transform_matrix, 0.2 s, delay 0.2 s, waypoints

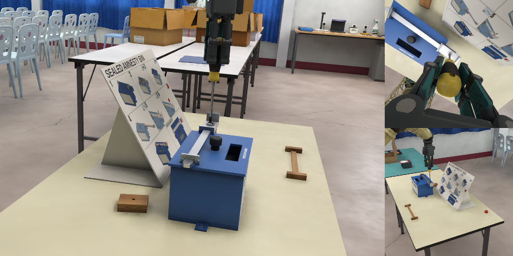R 721 -6 304, 0 1 -100, 31 -95 -1, 31. Camera 601 936 425, 16 -94 -30, -98 -19 7
matrix: 0.951 0.310 -0.004 0.721 0.310 -0.951 0.014 -0.006 0.000 -0.014 -1.000 0.304; gripper: 0.031

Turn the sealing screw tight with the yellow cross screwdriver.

matrix: 0.360 0.933 -0.003 0.722 0.933 -0.360 0.004 -0.008 0.002 -0.004 -1.000 0.304; gripper: 0.022
